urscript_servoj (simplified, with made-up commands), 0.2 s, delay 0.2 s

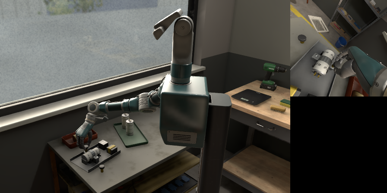R joints 36 42 -33 53 88 -66 -77, 573 -336 895, -1 -1 -100, 50 87 -2, 19, tips 15 29 124, 24 64 126, 6 63 126, -10 40 64, -21 39 58. Torso joints 875. Base. Camera 31 973 1800, 14 -91 -39, -99 -16 1
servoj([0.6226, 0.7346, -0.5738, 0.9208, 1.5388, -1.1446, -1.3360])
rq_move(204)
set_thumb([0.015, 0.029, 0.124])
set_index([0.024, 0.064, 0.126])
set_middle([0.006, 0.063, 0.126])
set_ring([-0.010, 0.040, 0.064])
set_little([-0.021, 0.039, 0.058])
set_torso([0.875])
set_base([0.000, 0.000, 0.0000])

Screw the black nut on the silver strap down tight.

servoj([0.4743, 0.8330, -0.5884, 1.1978, 1.3617, -0.8400, -0.7202])
rq_move(244)
set_thumb([0.017, 0.053, 0.116])
set_index([0.022, 0.051, 0.121])
set_middle([0.006, 0.052, 0.121])
set_ring([-0.010, 0.040, 0.059])
set_little([-0.020, 0.039, 0.055])
set_base([0.000, 0.000, -0.0004])
